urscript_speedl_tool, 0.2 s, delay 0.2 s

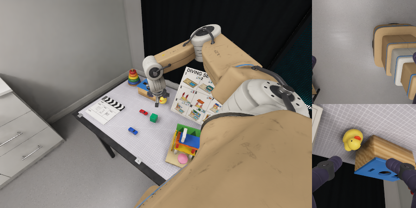R 15 485 552, 5 82 57, -99 -1 10, 59, tips 0 -38 146, 0 38 146. L -522 238 -108, 0 100 0, 64 0 77, 126, tips 0 75 146, 0 -74 147. Base. Head -50 45. Camera 1374, 0 71 71, 100 0 0

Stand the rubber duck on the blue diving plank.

speedl(in_tool([-0.082, -0.032, 0.066, 0.00, 0.00, 0.00]), a=5) # right
rq_move(136) # right
set_thumb([0.000, 0.000, 0.000]) # right
set_index([0.000, 0.000, 0.000]) # right
speedl(in_tool([-0.001, -0.002, 0.000, 0.00, 0.00, 0.00]), a=5) # left
rq_move(0) # left
set_thumb([0.000, 0.000, 0.000]) # left
set_index([0.000, 0.000, 0.000]) # left
set_base([-0.002, 0.000, 0.00])
set_head([0.00, 0.00])
